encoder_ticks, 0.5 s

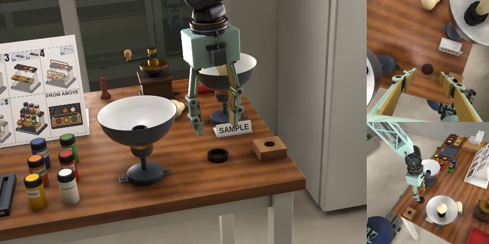R joints 54 33 121 -2 27 -151, 395 -520 109, -2 0 -100, -99 -14 2, 82. Torso joints 158. Camera 651 626 703, -13 -88 -45, -98 18 -7
2668,2421,3421,2028,2358,331,82,158

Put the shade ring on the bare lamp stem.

2671,2452,3437,2041,2303,323,82,158
